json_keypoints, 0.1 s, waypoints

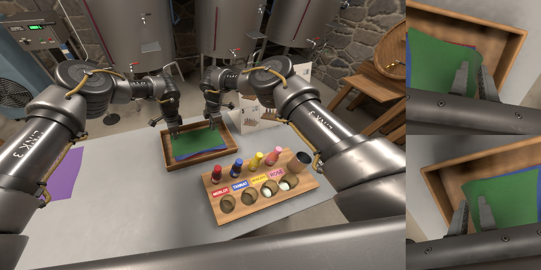R 652 -121 39, 0 0 -100, -98 -19 0, 18. L 614 73 38, 0 0 -100, 98 19 0, 18. Base. Camera 126 -9 618, 63 -7 -77, -12 -99 0
{"right": {"points": [651.3, -120.5, 158.9, 670.3, -117.1, 38.9, 633.0, -124.1, 38.8]}, "left": {"points": [613.5, 73.4, 158.1, 632.4, 77.0, 38.2, 595.1, 69.9, 38.1]}, "base": [0.0, 0.0, 0.000]}

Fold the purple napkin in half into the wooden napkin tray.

{"right": {"points": [656.1, -119.9, 159.7, 674.6, -116.2, 39.7, 637.3, -123.4, 39.8]}, "left": {"points": [617.8, 74.1, 159.5, 636.8, 77.8, 39.5, 599.5, 70.6, 39.4]}, "base": [0.0, 0.0, 0.001]}
